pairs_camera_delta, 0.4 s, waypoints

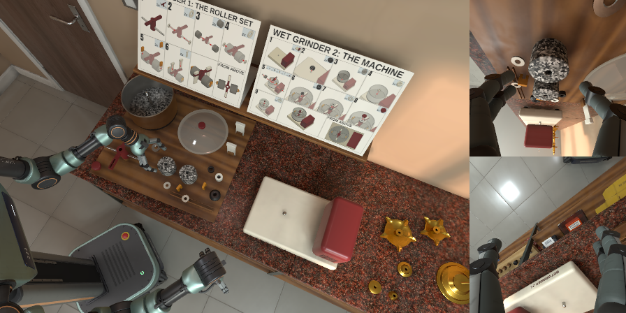R -69 400 1049, 0 38 92, -52 -79 32, 126, tips 0 -75 146, 12 74 147, -12 74 147. L -328 9 1282, 47 50 73, 35 -86 37, 90, tips 0 54 145, 12 -53 147, -12 -53 146. Base. Camera 1300, 0 -38 -92

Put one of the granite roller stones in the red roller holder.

R: position x=+0 y=+0 z=+0 | L: position x=+4 y=+2 z=+1 rotation rx=+1.3 ry=+0.5 rz=+1.5 grip=+1 thumb thumb_x=+0 thumb_y=+0 thumb_z=+0 index index_x=+0 index_y=+0 index_z=+0 middle middle_x=+0 middle_y=+0 middle_z=+0
